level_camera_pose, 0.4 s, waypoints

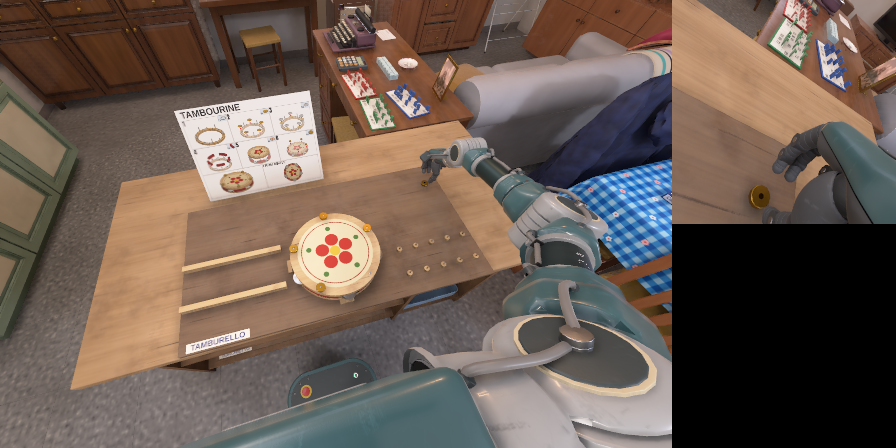R 325 655 620, 0 100 0, -8 0 100, 32, tips 14 23 124, 24 70 125, 6 70 125, -10 40 66, -22 39 59. Base. Camera 722, 0 84 54, 100 0 0
R581664405500600500492500600032t500500500i500500500m500500500r500500500l500500500 B500500500

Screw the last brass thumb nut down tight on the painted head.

R581673405500600500492500600032r500500499
